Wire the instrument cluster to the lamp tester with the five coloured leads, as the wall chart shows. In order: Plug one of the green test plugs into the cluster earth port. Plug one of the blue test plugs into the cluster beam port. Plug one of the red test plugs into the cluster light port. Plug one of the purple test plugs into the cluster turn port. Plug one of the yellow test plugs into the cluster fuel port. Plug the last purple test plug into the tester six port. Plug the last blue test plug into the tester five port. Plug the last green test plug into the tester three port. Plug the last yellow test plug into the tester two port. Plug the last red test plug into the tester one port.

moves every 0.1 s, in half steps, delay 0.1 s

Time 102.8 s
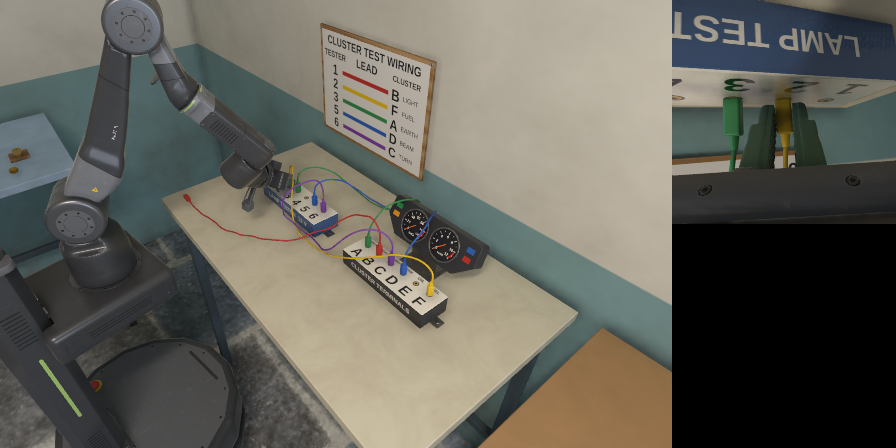C538 R463675523540561569414500550020e407552470

hold
R491488487500502502500
R479470468501502504500
R464460464504508517500
R449466481507518539500
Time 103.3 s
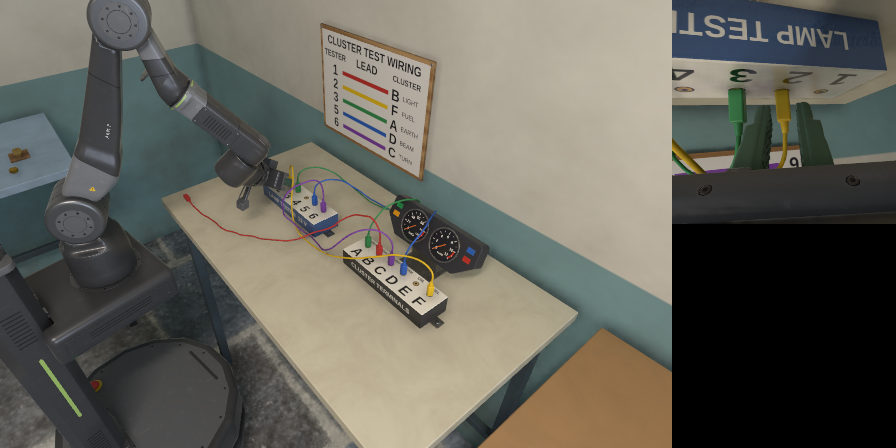C538 R460671518539562568414497552019e403549468

R436476500509528554500
R430484509509532562500
R426492508506534564500
R423498503504538565500
R419504500502540566500
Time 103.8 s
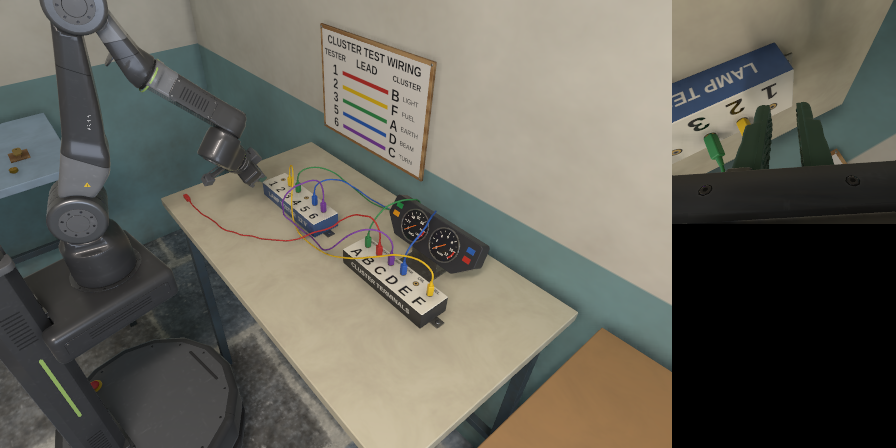C538 R442666518521573565446454570019e385542467

R420506498499542568500
R419506496497542567500
R419506496494542564500
R420506496490544563500
R420506496488544563500
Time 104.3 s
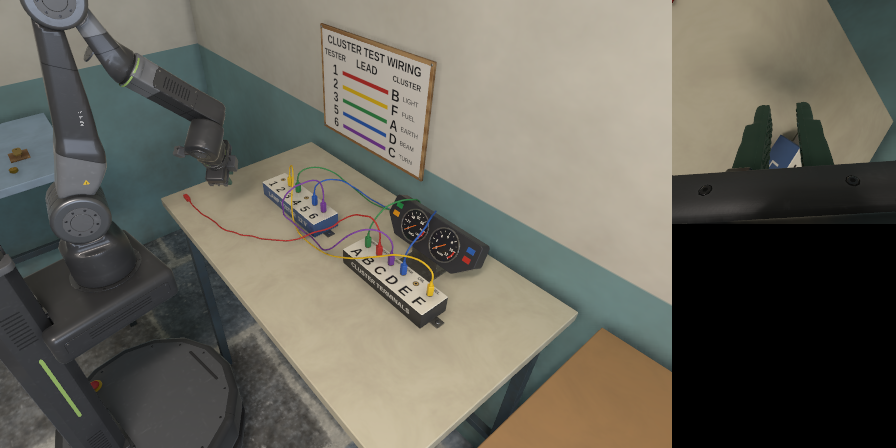C538 R420668518498581559512442581019e376540466

R420506496486544563500
R420506496482546562500
R422510497478544561500
R426518498476544560500
R440532501479536548500
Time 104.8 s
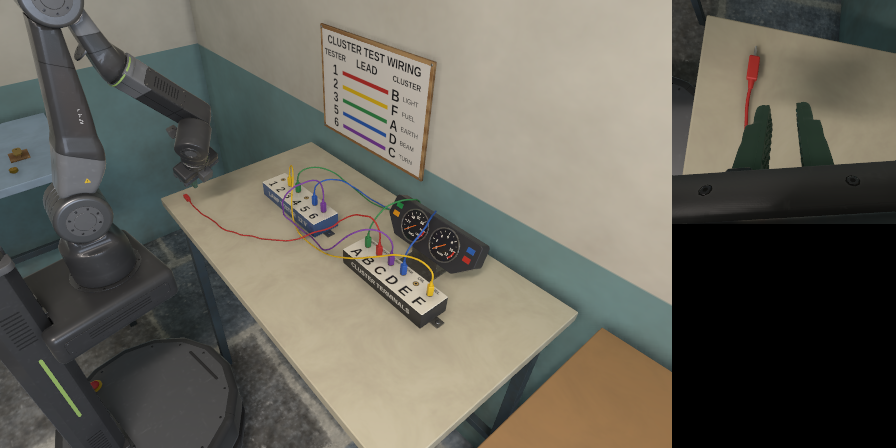C538 R398670517473581551569480569019e373539468

R459544506487520528500
R480540507493508513500
hold
R498502500
hold
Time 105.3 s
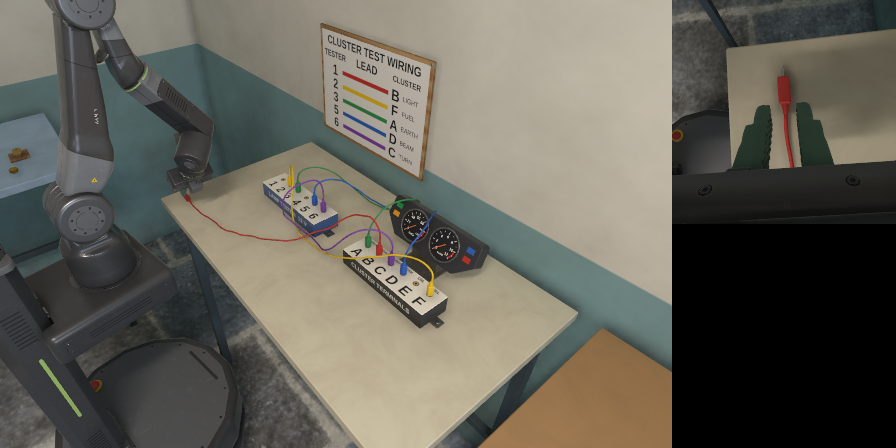C538 R391678518464580548581500559019e382543477

hold
hold
hold
R502500500
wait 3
R491516510
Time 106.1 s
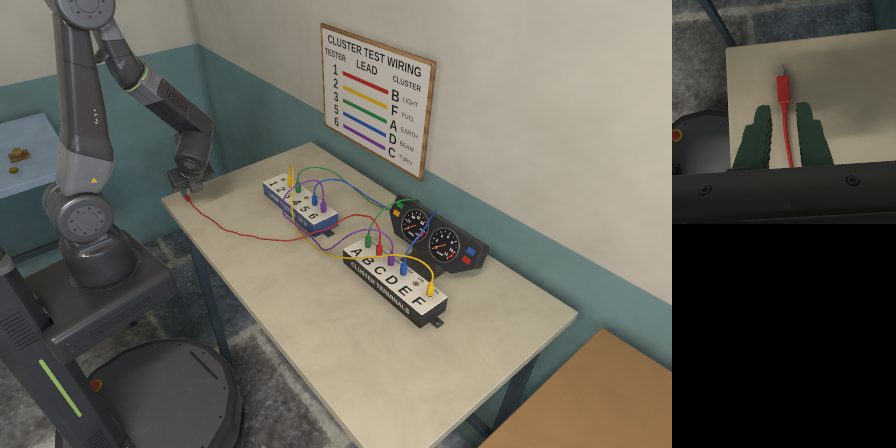C538 R391678518464580548580500559019e382543477

R482530522502500500500
R481530524
R485526519
R488524515
R488520514
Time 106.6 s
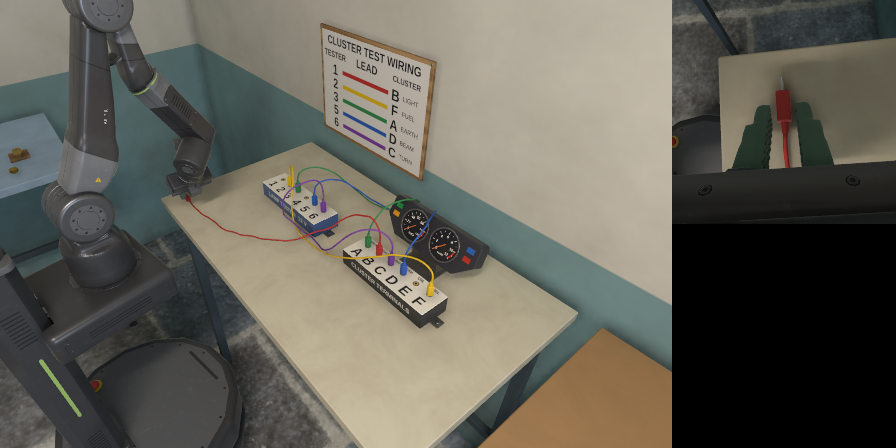C538 R387685523464580549580500559019e387547484

R492512506
hold
hold
R500498500
R500498500500500500481
hold
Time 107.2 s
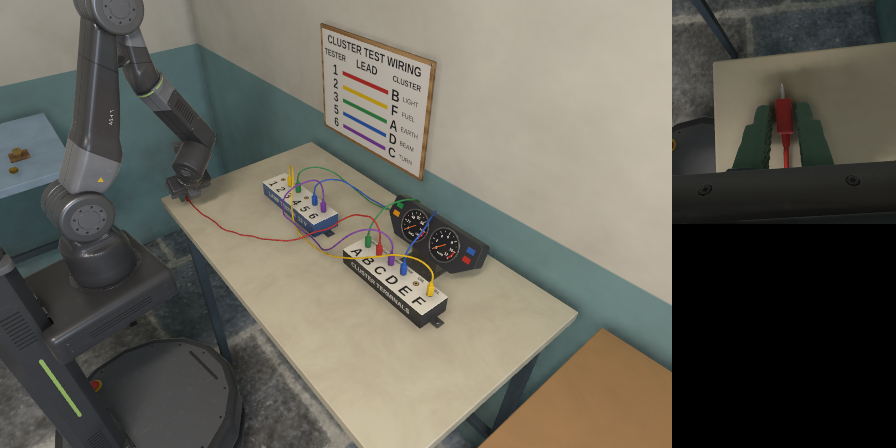C538 R386688525464580549580500559019e389549488

hold
hold
hold
hold
R500494500500500498500
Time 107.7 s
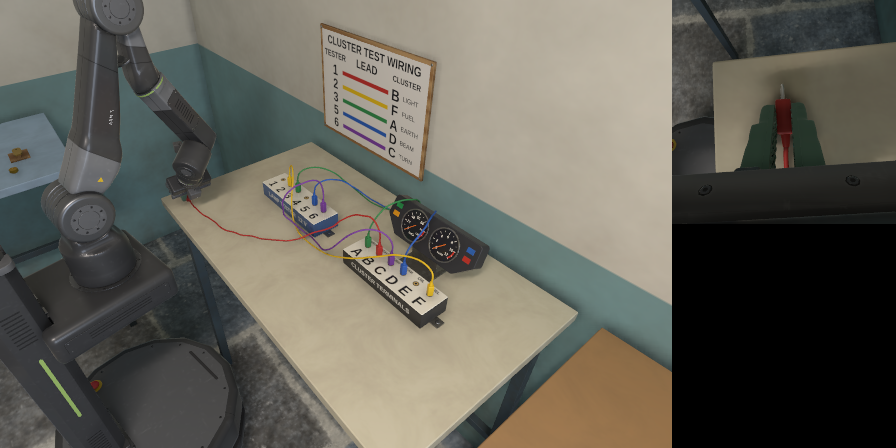C538 R386688525464580549580500559011e389549488

R500470500507492487500
R504442499515480475500
R520428501521468460500
R540428504524460448500
R564446508523458444500
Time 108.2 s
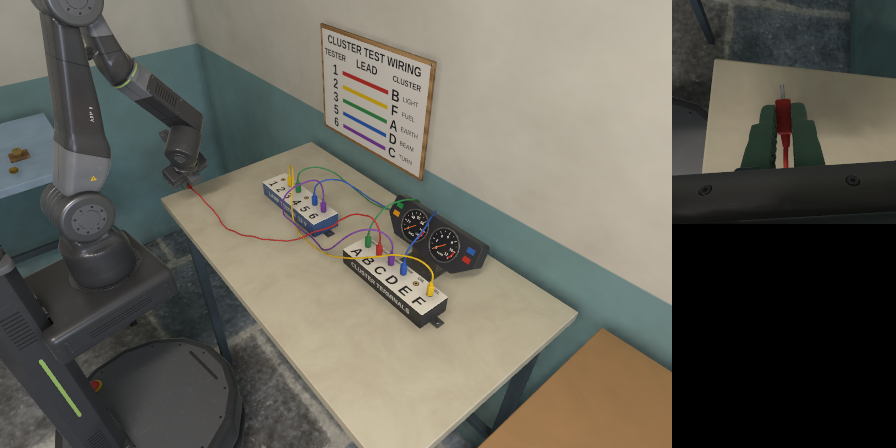C538 R390675525474581553565474571011e377542477

R582464511521456441500
R590476513518456438500
R590480511516458438500
R590480513512458437500
R590480513510458437500
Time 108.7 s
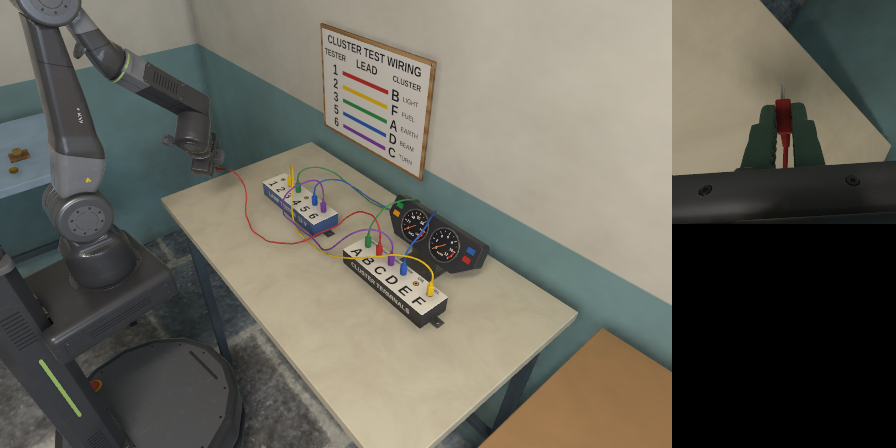C538 R413666528497579561506439579011e372539468

R590478513506458436500
R590478511504460435500
R588478510502460435500
R588480512500462434500
R588486510496464433500
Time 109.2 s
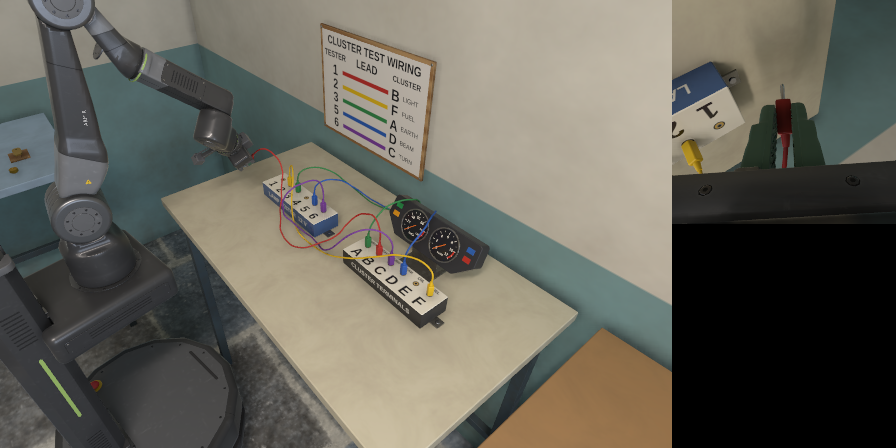C538 R438660531518572567441453566011e378540469

R583496505494466434500
R569514497494470443500
R551528492493476453500
R531536491496486468500
R512534495498492483500
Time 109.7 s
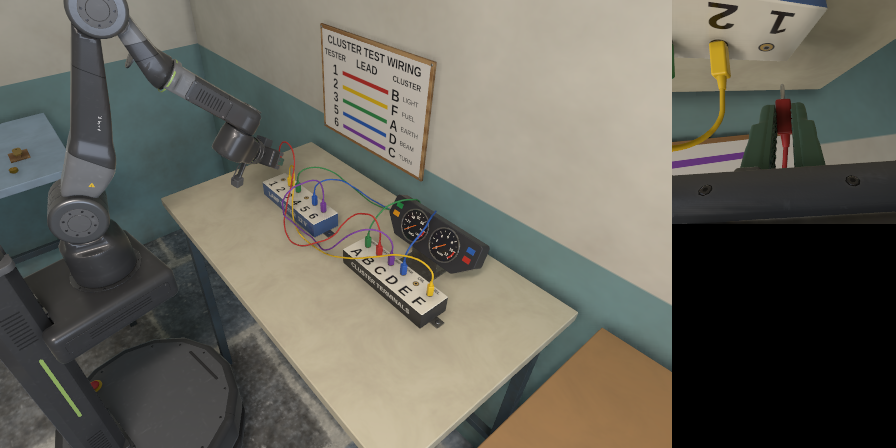C538 R457664531534562571412495547011e392545471

R500520498
R498506500
hold
hold
hold
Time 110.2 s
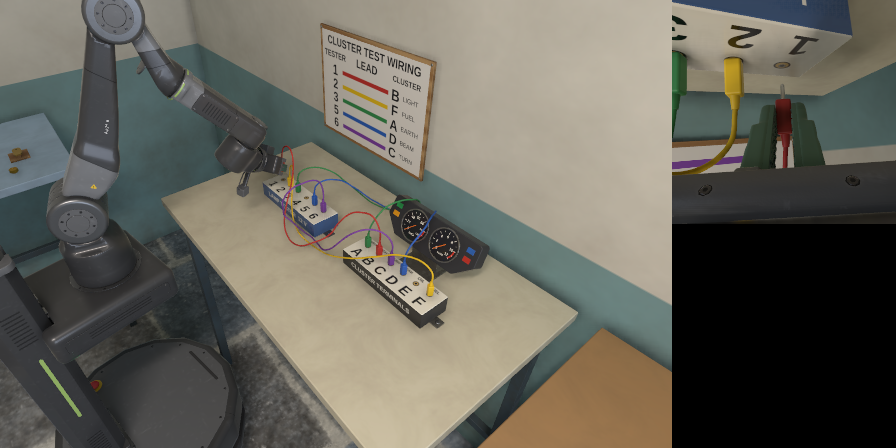C538 R458668531535560571411500545011e398548472

hold
R496498499
hold
R496498501
hold
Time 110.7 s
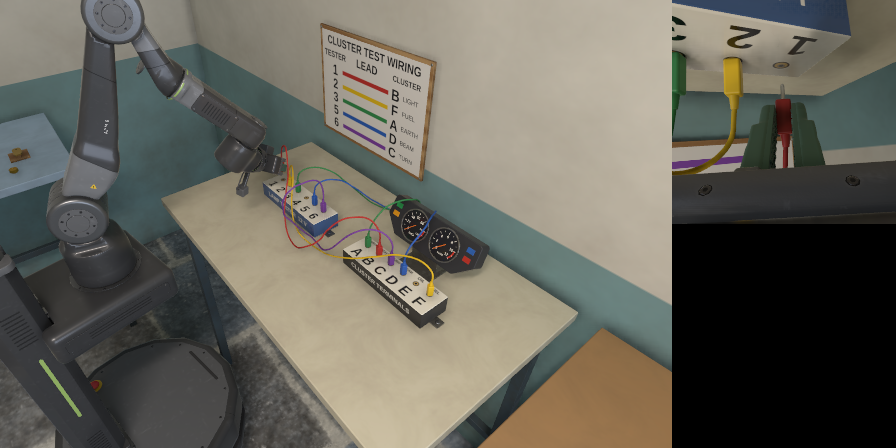C538 R458668531535560571411500545011e398548472

hold
hold
hold
R499512498
R499522498499500498500
R500522498
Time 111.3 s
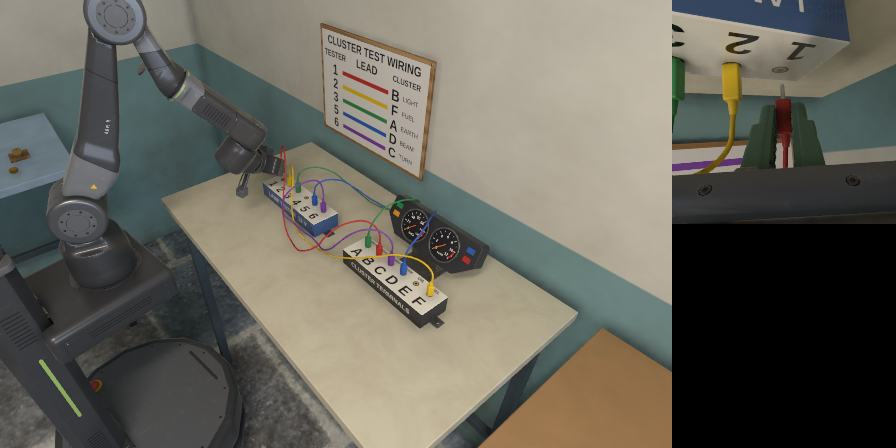C538 R457670531536560571411500545011e399548472

R500518500
R498518500
R499520498
R498526500
R498528500
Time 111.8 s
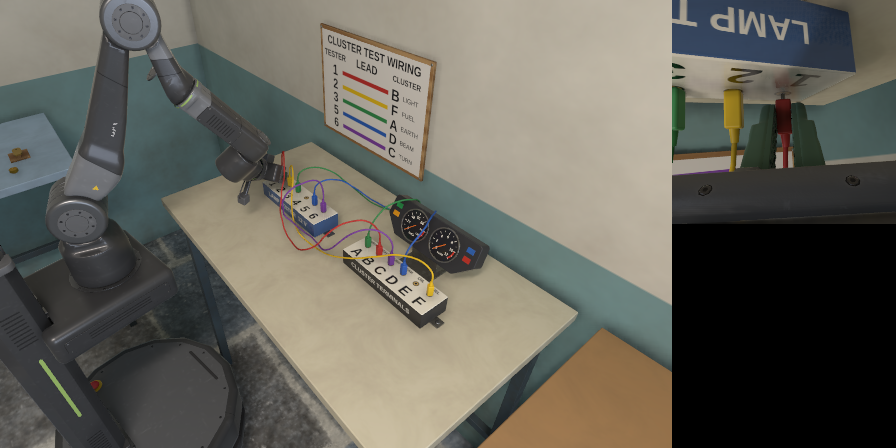C538 R457674531536559572410501545011e404551473

R500528500
R500518500
R498510500
R498500500
R498498500495500503500
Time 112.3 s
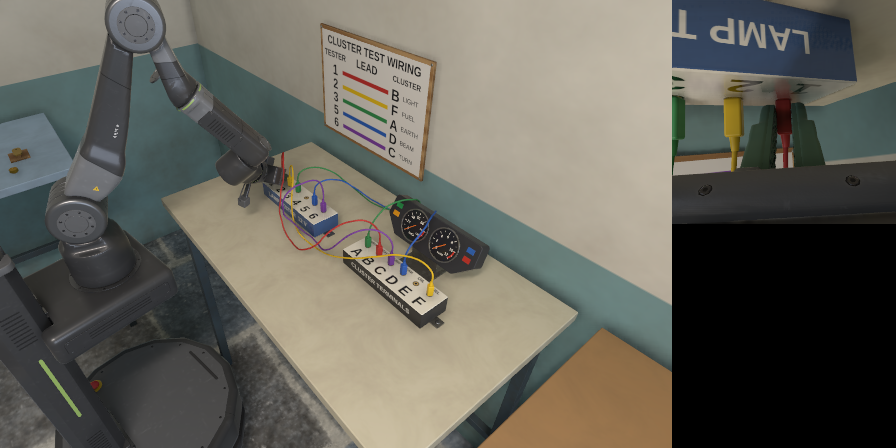C538 R457675531536559572411501545011e406552473

hold
hold
hold
R499498498500500500510
hold
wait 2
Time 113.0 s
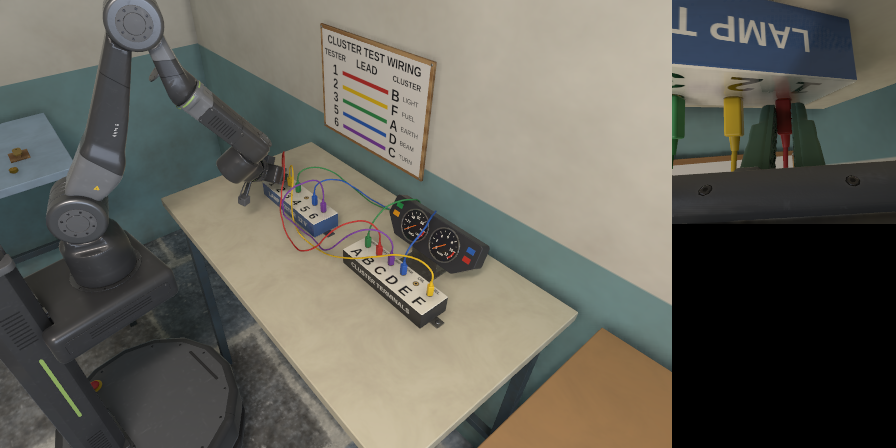C538 R457675531535561571410500544011e405552474

hold
hold
R497496497
R490484483
R477470469
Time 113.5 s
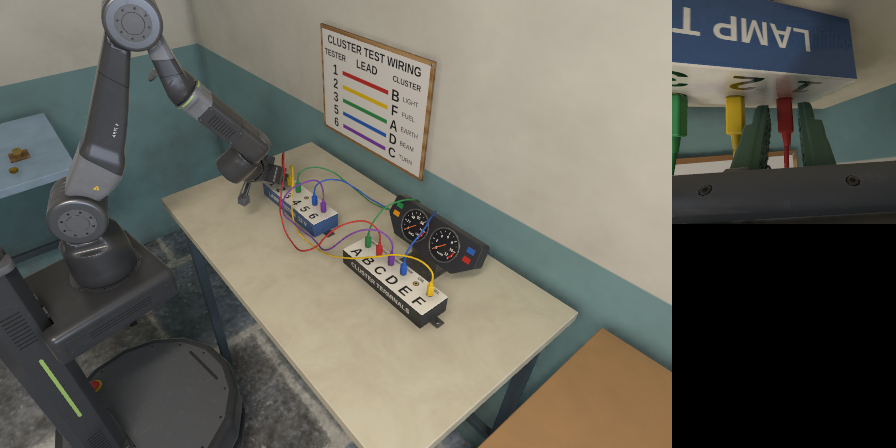C538 R457675530536561571411500545021e405551473

R453460474495494505500
R434458485489488512500
R423456495486484513500
R420454498484484513500
R423446493484482513500
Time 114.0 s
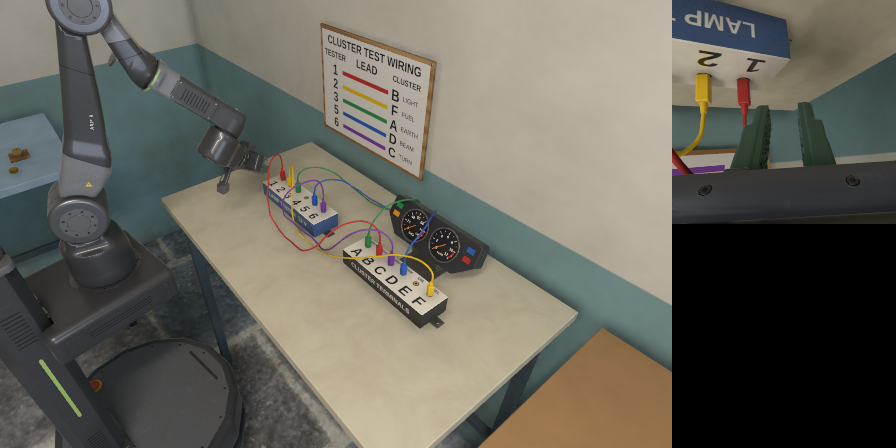C538 R442664525524568569407496536021e386543468

R431442487486482513500
R446450486491486512500
R459462490493490511500
R479480495
hold
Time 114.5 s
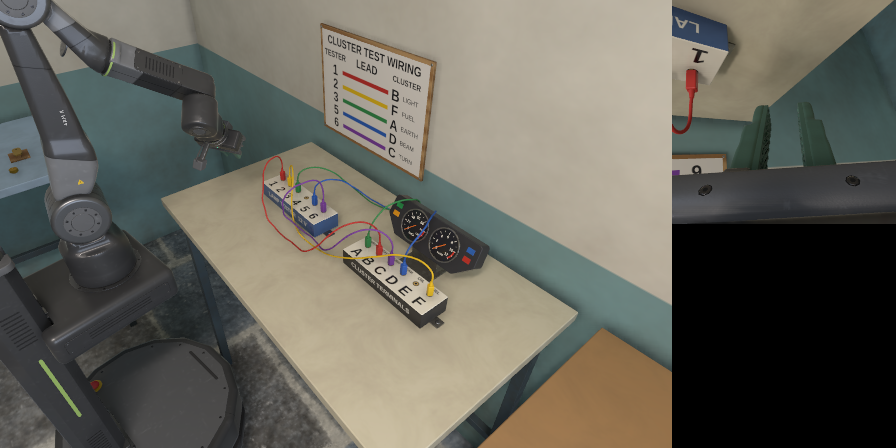C538 R427651522508577564404489525021e364537459

hold
hold
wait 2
R500500502
hold
hold
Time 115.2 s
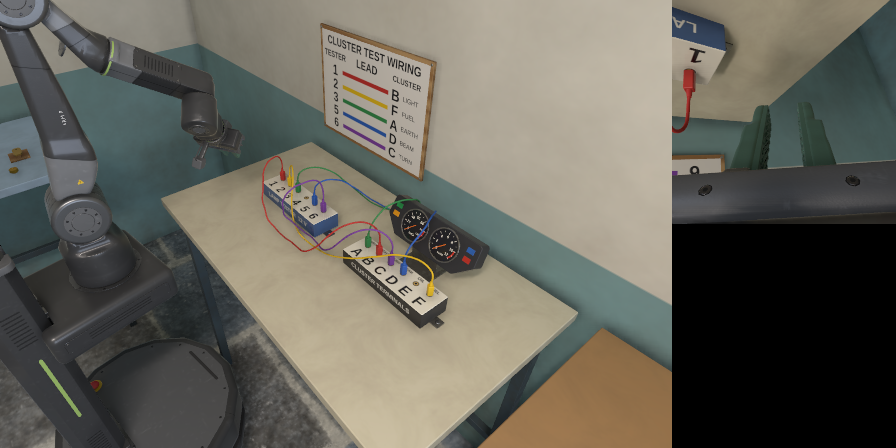C538 R427651523508577564404489525021e363537459

hold
hold
hold
hold
hold
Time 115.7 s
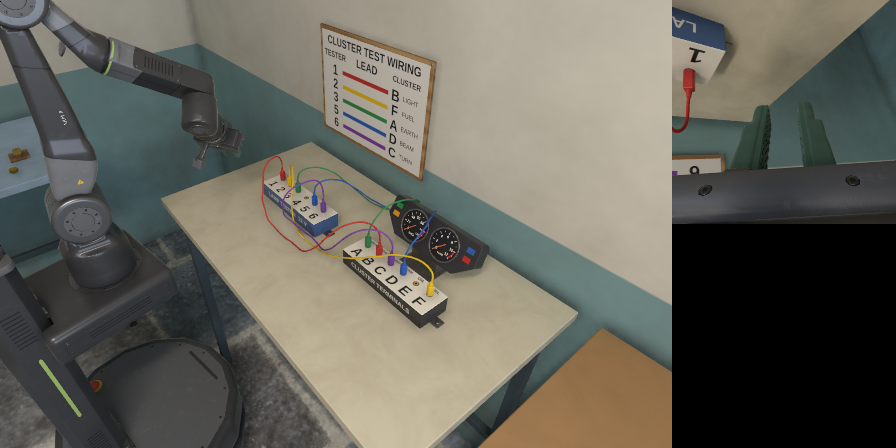C538 R427651523508577564404489525021e363537459

hold
hold
hold
hold
hold
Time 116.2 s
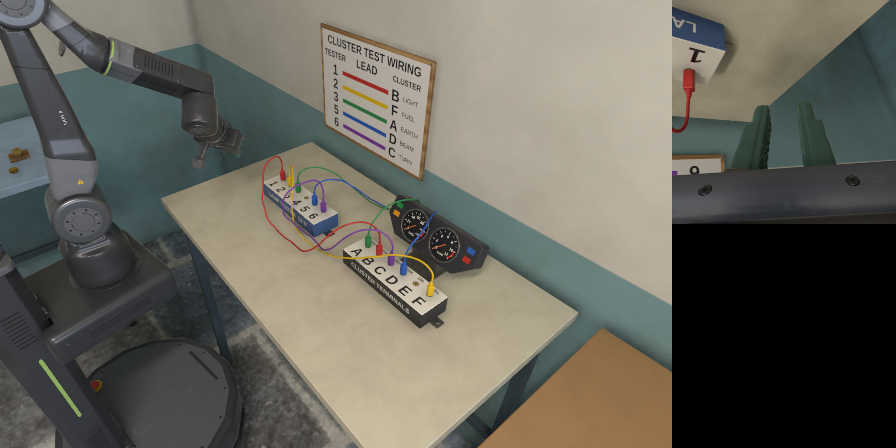C538 R427651523508577564404489525021e363537459

done
